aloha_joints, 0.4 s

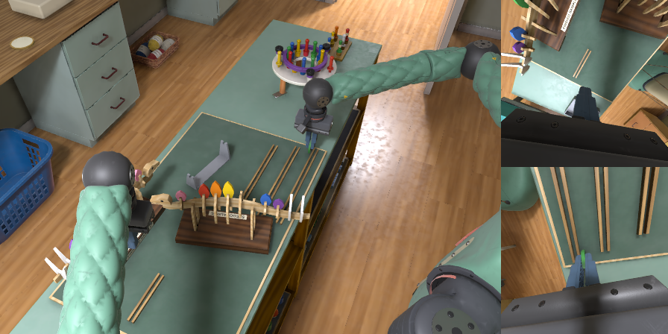R joints 83 49 -92 112 -97 85 -54, 716 -196 48, 0 0 -100, 89 46 0, 5. L joints 100 78 -86 116 98 -102 -11, 629 486 273, 0 0 -100, -77 -64 0, 0. Torso joints 562. Camera 77 653 1069, 50 -46 -73, -67 -74 0
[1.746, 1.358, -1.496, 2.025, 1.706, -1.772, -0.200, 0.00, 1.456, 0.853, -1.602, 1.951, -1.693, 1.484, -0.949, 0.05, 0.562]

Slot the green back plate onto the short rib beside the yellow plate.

[1.746, 1.358, -1.496, 2.025, 1.706, -1.771, -0.201, 0.00, 1.487, 0.831, -1.574, 1.968, -1.655, 1.528, -0.857, 0.00, 0.562]
